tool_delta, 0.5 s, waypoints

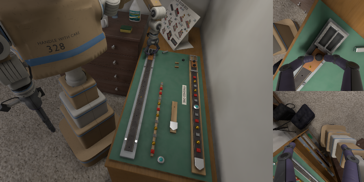R -334 543 325, 1 100 0, -65 0 76, 126, tips 0 -74 146, 0 74 147. L 143 719 981, 0 100 0, 90 0 44, 25, tips 0 21 130, 0 -20 131. Base. Camera 757, 3 76 65, 100 -4 0

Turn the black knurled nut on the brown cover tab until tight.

R501499500 L499501500499500376499t500500500i500501500 B500500500
